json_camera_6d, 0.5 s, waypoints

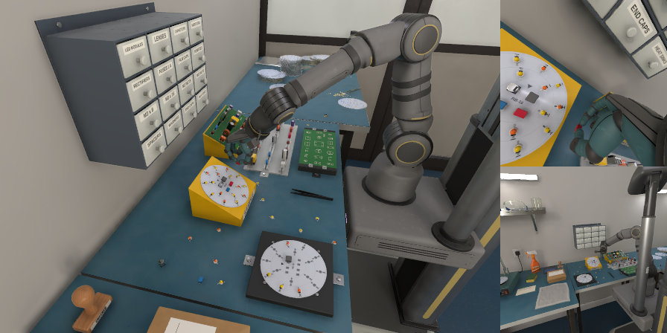R -34 -12 750, -1 82 58, -80 -35 48, 2, tips 15 26 91, 16 46 93, 6 36 58. Base. Camera 488, 1 -82 -58
{"arm": {"position": [-0.034, -0.012, 0.750], "rotation": [-0.600, 0.458, -0.656, -0.800, -0.354, 0.485], "gripper": 0.002, "thumb": [0.015, 0.026, 0.091], "index": [0.016, 0.046, 0.093], "middle": [0.006, 0.036, 0.058]}, "base": [0.000, 0.000, 0.000]}

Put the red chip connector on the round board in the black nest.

{"arm": {"position": [-0.027, 0.008, 0.678], "rotation": [-0.215, 0.562, -0.799, -0.977, -0.135, 0.167], "gripper": 0.000, "thumb": [0.015, 0.030, 0.090], "index": [0.016, 0.043, 0.091], "middle": [0.006, 0.036, 0.059]}, "base": [0.000, 0.000, 0.000]}
